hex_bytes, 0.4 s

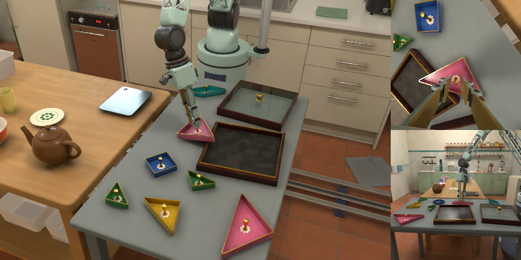R 2 822 1200, 26 95 -14, -36 24 90, 34. Camera 892, 0 59 81, 100 -1 0

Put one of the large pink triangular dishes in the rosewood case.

8007FF806800800800FFE
